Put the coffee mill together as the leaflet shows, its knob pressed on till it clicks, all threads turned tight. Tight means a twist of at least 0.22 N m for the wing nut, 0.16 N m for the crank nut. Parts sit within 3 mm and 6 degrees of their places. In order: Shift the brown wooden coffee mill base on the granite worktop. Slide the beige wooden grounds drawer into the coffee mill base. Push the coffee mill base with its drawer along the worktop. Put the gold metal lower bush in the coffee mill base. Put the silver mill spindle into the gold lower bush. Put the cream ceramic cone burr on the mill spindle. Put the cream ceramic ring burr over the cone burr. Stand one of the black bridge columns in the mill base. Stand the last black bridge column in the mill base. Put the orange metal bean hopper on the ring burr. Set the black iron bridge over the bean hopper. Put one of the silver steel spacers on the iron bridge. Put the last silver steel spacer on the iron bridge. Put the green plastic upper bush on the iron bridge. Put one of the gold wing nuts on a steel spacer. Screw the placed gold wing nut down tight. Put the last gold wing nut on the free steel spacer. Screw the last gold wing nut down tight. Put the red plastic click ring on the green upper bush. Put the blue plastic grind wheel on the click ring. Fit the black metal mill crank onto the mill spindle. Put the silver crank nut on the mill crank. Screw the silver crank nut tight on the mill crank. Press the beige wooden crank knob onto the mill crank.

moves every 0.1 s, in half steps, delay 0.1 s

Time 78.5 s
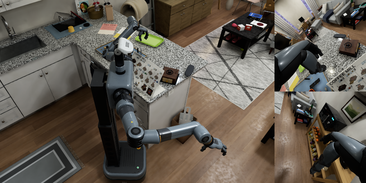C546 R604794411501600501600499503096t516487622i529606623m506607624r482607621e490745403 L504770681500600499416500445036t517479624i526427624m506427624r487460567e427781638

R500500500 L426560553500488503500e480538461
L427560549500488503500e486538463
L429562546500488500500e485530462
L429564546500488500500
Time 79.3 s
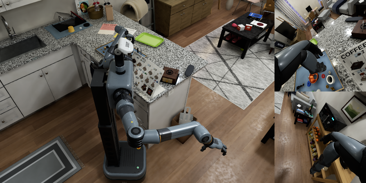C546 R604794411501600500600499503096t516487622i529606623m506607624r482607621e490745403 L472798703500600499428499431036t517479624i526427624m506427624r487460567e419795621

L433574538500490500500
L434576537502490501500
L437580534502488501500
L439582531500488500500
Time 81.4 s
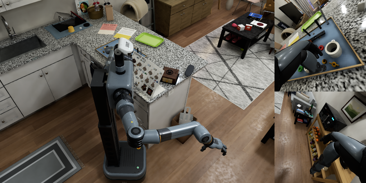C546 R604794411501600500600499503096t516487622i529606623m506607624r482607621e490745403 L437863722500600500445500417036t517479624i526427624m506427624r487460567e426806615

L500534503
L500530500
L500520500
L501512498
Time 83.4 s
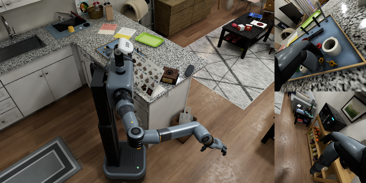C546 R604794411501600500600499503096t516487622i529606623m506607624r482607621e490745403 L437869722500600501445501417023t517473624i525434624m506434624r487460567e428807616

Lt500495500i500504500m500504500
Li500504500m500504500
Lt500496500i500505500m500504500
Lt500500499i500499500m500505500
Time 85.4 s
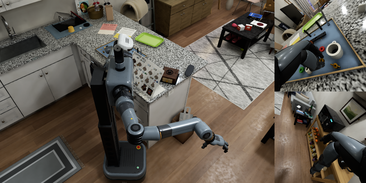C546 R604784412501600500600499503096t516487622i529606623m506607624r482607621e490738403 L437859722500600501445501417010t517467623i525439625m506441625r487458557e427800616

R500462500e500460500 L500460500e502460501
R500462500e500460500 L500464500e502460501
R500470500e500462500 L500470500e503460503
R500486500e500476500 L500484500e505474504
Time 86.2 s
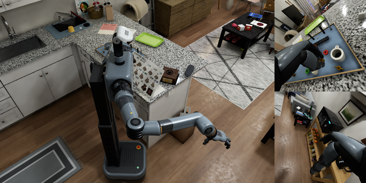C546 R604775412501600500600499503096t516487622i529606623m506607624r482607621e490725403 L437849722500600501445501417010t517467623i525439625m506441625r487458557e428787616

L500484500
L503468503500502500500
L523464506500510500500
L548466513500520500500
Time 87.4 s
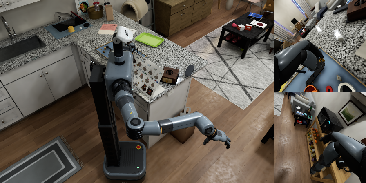C546 R604775411501600500600499503096t516487622i529606623m506607624r482607621e490725403 L478838729500600500407500464010t517467623i525439625m506441625r487458557e441779635

L603494491500542500500
L601496486500542500500t501489497m500505497r500499499
L599496480498542499500
L599496472498542499500
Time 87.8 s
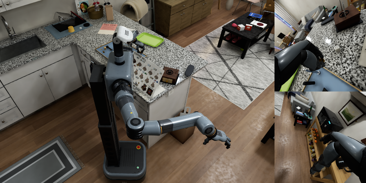C546 R604775412501600500600499503096t516487622i529606623m506607624r482607621e490725403 L501837727500600500400500495010t517467624i525439625m506441624r486458557e456775644

L597498465501542498500
L594498460501542498500
L590500452500544500500
L587500447500544500500
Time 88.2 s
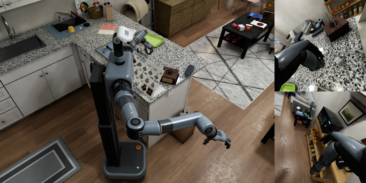C546 R604775412501600500600499503096t516487622i529606623m506607624r482607621e490725403 L522837719500600500404500528010t517467624i525439625m506441624r486457556e472771647

L583502441500542500500
L580502436498542499500
L577504431498542499500
L572504427500542500500
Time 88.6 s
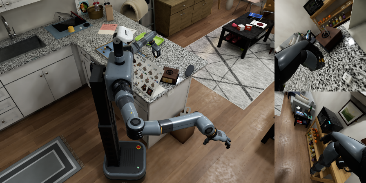C546 R604775412501600500600499503096t516487622i529606623m506607624r482607621e490725403 L541838705500600500418500558010t517467624i525439625m506441624r486457556e484771646

L567504423500540500500
L564506421497540500500
L559508417497542500500
L556508414500542500500
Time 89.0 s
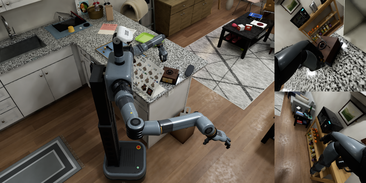C546 R604775411501600500600499503096t516487622i529606623m506607624r482607621e490725403 L556839688500600500441500581010t517467624i525439625m506441624r486457556e492774642

L552510413500544500500
L545512416498542499500
L538514428498538499500
L528514443500532500500
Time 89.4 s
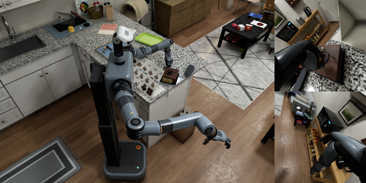C546 R604775411501600500600499503096t516487622i529606623m506607624r482607621e490725403 L567842669500600500470500595010t517467624i525439625m506441624r486457556e499777637

L517516463499522502500
L509514479497510500500
L503508490498504499500
hold
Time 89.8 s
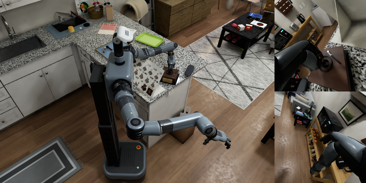C546 R605775411501600500600499503096t516487622i529606623m506607624r482607621e490725403 L570845662499600499484501599010t517467624i525439625m506441624r486457556e505778633

hold
hold
L504502501500500503500
L509506502
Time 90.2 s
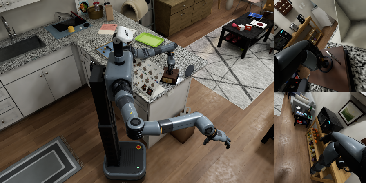C546 R604775412501600500600499503096t516487622i529606623m506607624r482607621e490725403 L570846662499600499484501599010t517467624i525439625m506441624r486457556e505778633

L507508501500500503500
L502508501
L499508502
L497508500
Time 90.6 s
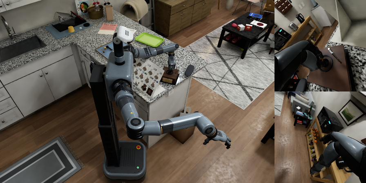C546 R605775411501600500600499503096t516487622i529606623m506607624r482607621e490725403 L571847662498600499484500599010t517467624i525439625m506441624r486457556e509775632

hold
hold
L500500500
hold
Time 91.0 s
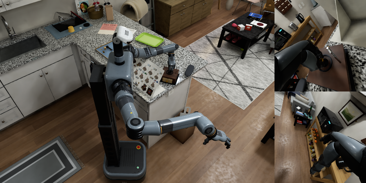C546 R604775411501600500600499503096t516487622i529606623m506607624r482607621e490725403 L571848662498600499484500599010t517467624i525439625m506441624r486457556e509775632

L500500500
L500502500
L500508500
L500516500498500499500
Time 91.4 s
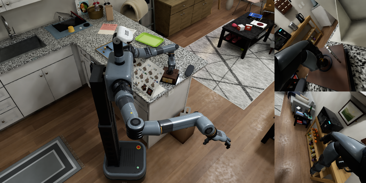C546 R604775411501600500600499503096t516487622i529606623m506607624r482607621e490725403 L571849662498600499484500599010t517467624i525439625m506441624r486457556e510775632

L500520500
L500516500
L500508500t502491498i500506498m500503499
Lt501497499i500502499m500501499
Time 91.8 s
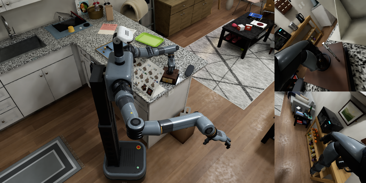C546 R605775412501600500600499503096t516487622i529606623m506607624r482607621e490725403 L571853662498600499484501599010t516467624i525439625m506441624r486457556e515772630

Lt500501500i500499500m500499500
Lt500501500i500499500m500499500
Lt500502500i500498500m500498500
Lt500502500i500498500m500497500
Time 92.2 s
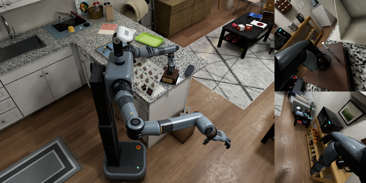C546 R604775411501600500600499503096t516487622i529606623m506607624r482607621e490725403 L571853662498600499484501599014t517469624i525438625m506440624r486457556e515772630

Lt500505500i501494500m500494500r500501502
Lt500508500i501494500m500493501r500501505
Lt500508500r500503506
Lm500497500r500502506
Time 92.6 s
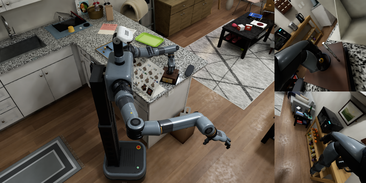C546 R604775411501600500600499503096t516487622i529606623m506607624r482607621e490725403 L571852662498600499484501599025t517474624i525432625m506433625r487458560e515772630

Lt500505500r500501505
Lt500505500m500498500r500500504
Lm500498501
L500494500m500497501
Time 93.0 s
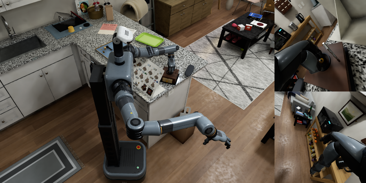C546 R604775411501600500600499503096t516487622i529606623m506607624r482607621e490725403 L571852662498600499484501599027t517475623i525431625m506432624r487460566e515772630

L500484500t500505501
L500474500
L499466502t500498501m500501500
L497476500t500496500
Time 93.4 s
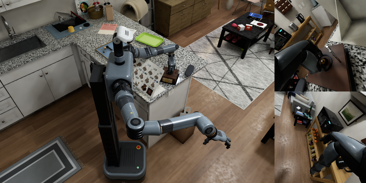C546 R604775412501600500600499503096t516487622i529606623m506607624r482607621e490725403 L571848662498600499484501599033t517480624i526431625m506430625r487460566e511775632

hold
hold
hold
Lt500499500
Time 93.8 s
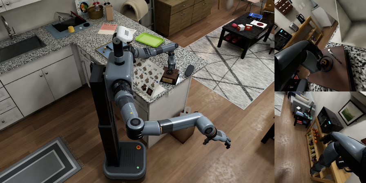C546 R604775411501600500600499503096t516487622i529606623m506607624r482607621e490725403 L571846662498600499484501599029t517476624i526431625m506431625r487460566e508776633

hold
L500488500
L500468500
L500446500
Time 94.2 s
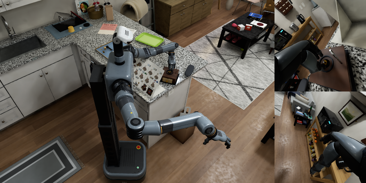C546 R604775412501600500600499503096t516487622i529606623m506607624r482607621e490725403 L571844662498600499484501599028t517475624i526431625m506431625r487460566e508776633

L500428500
L500418500e471492523
L500412500e468474536
L498410499e469458542
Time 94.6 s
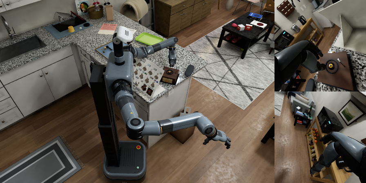C546 R604775411501600500600499503096t516487622i529606623m506607624r482607621e490726403 L572828662498600499484501599028t517475624i526431625m506431625r487460566e502776636

L500410500e474448541
L500410500e479438539
L500410500e481430536
L500430500e487444526
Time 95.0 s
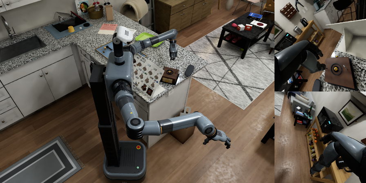C546 R604775412501600500600499503096t516487622i529606623m506607624r482607621e490726403 L571808662498600499484501599028t517475624i526431625m506431625r487460566e496765646

L500468500e496474512
hold
hold
hold
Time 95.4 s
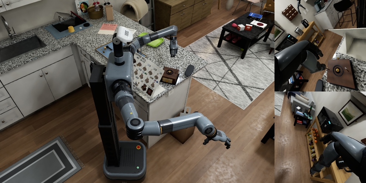C546 R604775411501600500600499503096t516487622i529606623m506607624r482607621e490726403 L571801661498600499484501599028t517475624i526431625m506431625r487460566e494758649

hold
B500500499
B500500496
B500500489
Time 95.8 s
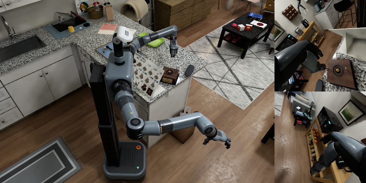C546 R604775411501600500600499503096t516487622i529606623m506607624r482607621e490726403 L572801661498600498484501599028t517475624i526431625m506431625r487460566e494758649

B500500481
B500500473
R498500496 L501498496 B500500467
R497500495 B500500461
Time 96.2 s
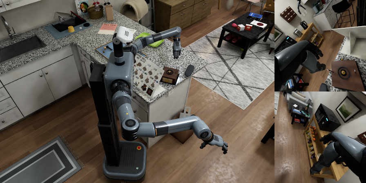C546 R597775402501600500600499497096t516487622i529606623m506607624r482607621e483726401 L580802654498600498490502600028t517475624i526431625m506431625r487460566e500758647

B500500455
B500500448
R498500499 B500500443
L501500498 B500500438
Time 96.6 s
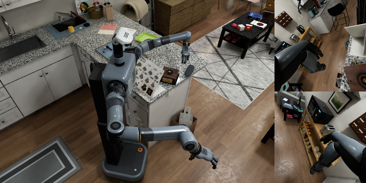C546 R576775382501600500598499482096t516487622i529606623m506607624r482607621e465725398 L597801633498600499505501600028t517475624i526431625m506431625r487460566e516758639

B500500433
B500500429
R497500497 B500500425
L498498499 B500500422
